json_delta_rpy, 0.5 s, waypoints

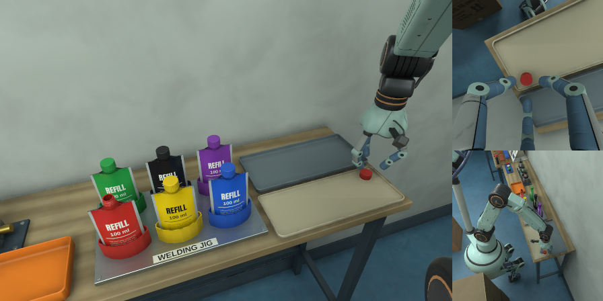R 252 -323 62, 0 1 -100, 96 29 0, 44, tips 0 -30 147, 26 15 147, -26 15 147. Camera 33 278 523, 63 -48 -61, -63 -78 -4

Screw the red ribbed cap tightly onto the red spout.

{"arm": {"position": {"x": -0.9, "y": -3.5, "z": -16.6}, "rotation": {"roll": -0.7, "pitch": 0.4, "yaw": 3.1}, "index": {"index_x": 0.2, "index_y": -0.1, "index_z": 0.0}, "middle": {"middle_x": 0.3, "middle_y": 0.2, "middle_z": -0.1}}}
